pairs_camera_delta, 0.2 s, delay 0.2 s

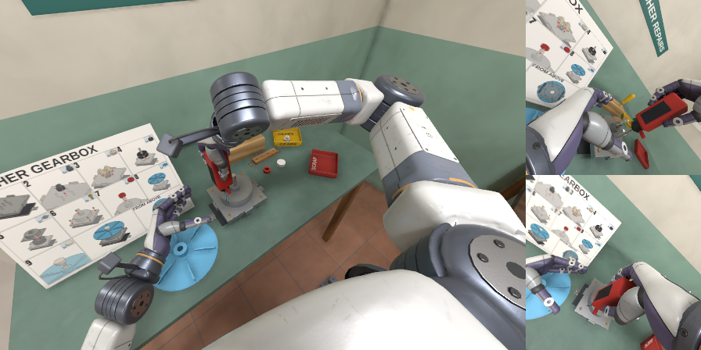R -107 -15 466, 0 67 75, -62 -58 52, 36, tips 15 21 124, 21 71 126, 5 72 125, -13 69 122, -28 68 109. L -171 73 500, 78 -46 42, 62 58 -52, 96, tips 15 12 123, 21 -106 124, 4 -106 125, -13 -107 122, -28 -104 102. Base. Head -28 48. Camera 595, 0 -67 -74

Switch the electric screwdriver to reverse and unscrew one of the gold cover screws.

R: position x=+1 y=+20 z=+10 rotation rx=-0.2 ry=-0.1 rz=+0.0 grip=-15 thumb thumb_x=+2 thumb_y=+33 thumb_z=-11 index index_x=-1 index_y=-19 index_z=-5 middle middle_x=+0 middle_y=-9 middle_z=-3 ring ring_x=+0 ring_y=-5 ring_z=-2 little little_x=+0 little_y=+0 little_z=+0 | L: position x=+21 y=-8 z=+14 rotation rx=+0.1 ry=+0.0 rz=-0.1 | base forward=+0 left=+0 turn_left=+0.0 | head pan=+0.1 tilt=+0.0
